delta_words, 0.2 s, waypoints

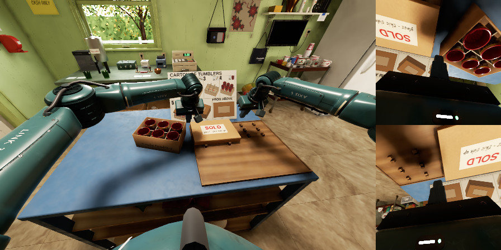R 271 346 519, -5 93 37, -99 0 -14, 0. L 2 346 479, -4 93 37, -99 1 -13, 0. Base. Head 2 38. Camera 476, 0 62 79, 100 0 0

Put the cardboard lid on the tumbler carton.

R left 1 down 27 near 1 tipaway 0 L right 1 down 28 away 2 tipaway 0
